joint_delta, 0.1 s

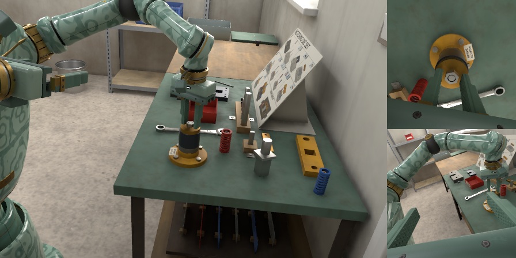R joints 66 31 -3 137 -105 94 -24, 397 -91 316, 11 97 -21, 99 -12 -3, 110. L joints 135 26 -121 81 145 -93 139, 612 180 114, 1 1 -100, -92 40 0, 29. Torso joints 171. Base. Camera 742 -623 535, -13 87 -48, 98 19 7

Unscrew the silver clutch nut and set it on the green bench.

R500500499500500500500500 L474514545503478470354500 B500500500
